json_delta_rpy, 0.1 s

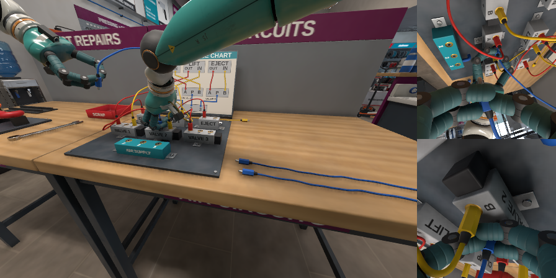R 637 154 900, 52 26 -82, -72 65 -25, 0, tips 0 -9 130, 12 -2 128, -12 13 132. L 599 292 1034, 4 -75 -66, 93 -22 31, 0, tips 0 11 130, 12 0 127, -12 -10 132. Base. Head 0 26. Camera 200 0 1058, 90 0 -43, 0 -100 0

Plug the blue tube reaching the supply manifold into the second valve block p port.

{"right": {"position": {"x": 1.0, "y": 0.0, "z": 2.0}, "thumb": {"thumb_x": 0.0, "thumb_y": -4.9, "thumb_z": 2.7}, "index": {"index_x": 0.0, "index_y": 4.0, "index_z": 1.8}, "middle": {"middle_x": 0.0, "middle_y": 3.5, "middle_z": 1.5}}}
